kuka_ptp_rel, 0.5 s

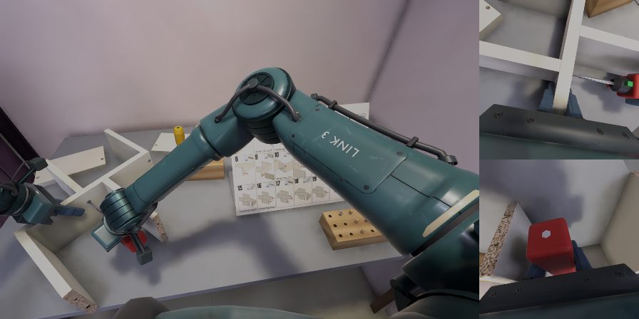R joints 93 -7 -126 82 -120 41 -102, 488 128 76, 44 29 -85, -55 83 0, 42. L joints 73 45 -93 69 -75 47 -43, 599 243 82, 28 -43 -86, -84 -55 0, 18. Torso joints 406. Base. Head -22 42. Camera 107 -31 581, 69 -28 -67, -37 -93 0

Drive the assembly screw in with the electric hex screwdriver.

R: PTP_REL {A1 -0.19, A2 -0.22, A3 -0.03, A4 -0.63, A5 0.35, A6 -0.17, A7 -0.48}
R: GRIP(31.9)
L: PTP_REL {A1 -0.03, A2 -0.04, A3 0.03, A4 -0.11, A5 0.06, A6 0.03, A7 -0.09}
L: GRIP(0.0)
